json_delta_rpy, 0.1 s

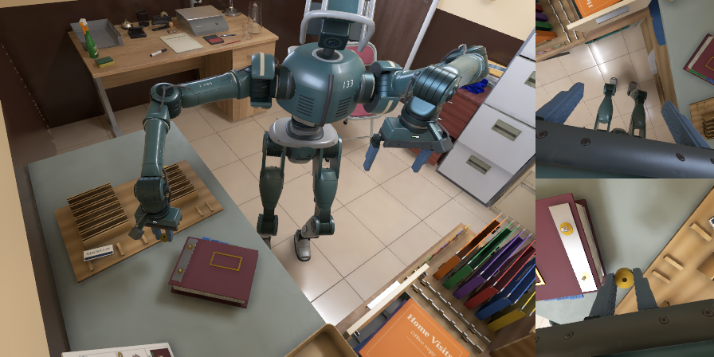R 498 -491 110, 0 -1 -100, -16 -99 1, 24. L 492 86 420, 0 0 -100, 0 -100 0, 110. Base. Camera 986 -265 889, -68 8 -73, 4 100 8

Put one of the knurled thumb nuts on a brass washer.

{"right": {"position": {"x": 2.0, "y": 16.1, "z": 4.6}, "rotation": {"roll": 0.0, "pitch": -0.1, "yaw": 2.5}, "grip": 0.00}}
